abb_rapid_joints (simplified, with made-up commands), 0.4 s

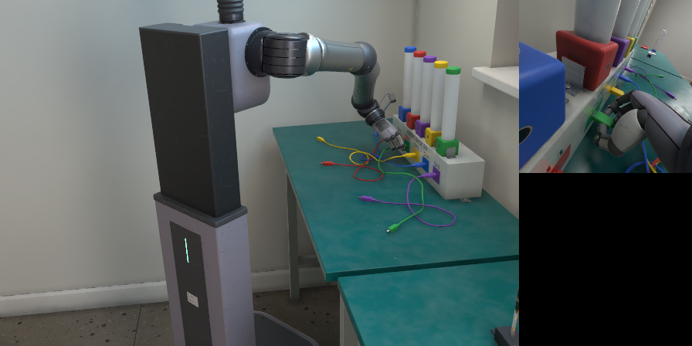R joints 83 8 45 53 83 88 12, 560 -191 37, 40 -34 -85, -63 -78 1, 5, tips 12 27 90, 15 51 92, 5 38 53, -8 36 47. Torso joints 818. Base. Camera -897 -1054 653, 64 67 -38, 71 -71 -5
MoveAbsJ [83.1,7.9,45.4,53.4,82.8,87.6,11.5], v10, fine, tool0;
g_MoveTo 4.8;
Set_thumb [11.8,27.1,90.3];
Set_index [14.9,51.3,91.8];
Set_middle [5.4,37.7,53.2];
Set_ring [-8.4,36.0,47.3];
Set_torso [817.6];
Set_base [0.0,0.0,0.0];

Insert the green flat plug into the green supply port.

MoveAbsJ [83.8,8.5,45.4,55.7,82.6,87.8,12.9], v30, fine, tool0;
g_MoveTo 0.0;
Set_thumb [11.8,26.0,90.3];
Set_index [14.9,52.2,91.9];
Set_middle [5.4,37.3,53.3];
Set_ring [-8.8,36.0,47.4];
